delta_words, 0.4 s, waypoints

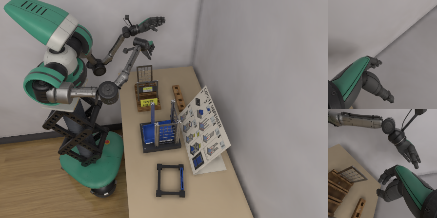R -66 892 1226, 35 93 14, -15 -9 98, 19, tips 15 30 124, 24 63 125, 6 64 125, -10 40 66, -21 39 59. L -7 769 1395, 91 -10 -40, -38 17 -91, 96, tips 15 12 123, 21 -106 124, 4 -106 125, -13 -107 122, -28 -104 102. Base. Camera 1209, 2 75 66, 100 -3 0

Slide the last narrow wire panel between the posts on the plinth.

R left 39 down 55 away 50 tipaway 1 ccw 3 tipright 1 open 1t500499500i500500500m500500500r500500499l500500500 L right 0 B500500500
